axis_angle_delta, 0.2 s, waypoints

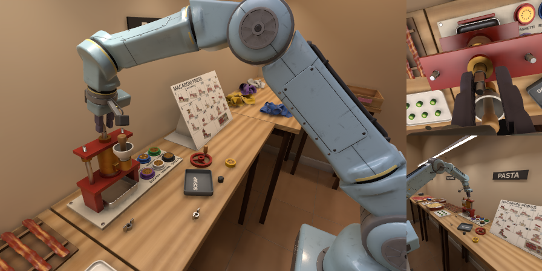R 728 47 251, 27 -1 -96, -2 -100 1, 22. Base. Camera 266 385 528, 38 -79 -48, -88 -46 7

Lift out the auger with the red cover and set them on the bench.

position: 0.0 0.0 0.0; rotation: 0.02 0.03 1.00 0.4; gripper: 0.1
base: 0.0 0.0 0.0
